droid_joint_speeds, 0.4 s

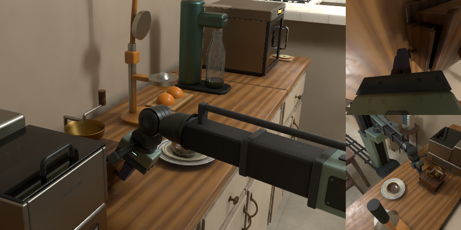R joints 13 128 128 7 -63 -105, 773 -150 52, 46 0 -89, 89 0 46, 0. Torso joints 604. Camera 249 730 627, 38 -84 -38, -91 -42 2

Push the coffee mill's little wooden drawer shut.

[-0.01, 0.011, 0.011, 0.00, 0.00, 0.01, 1.00, 0.000]
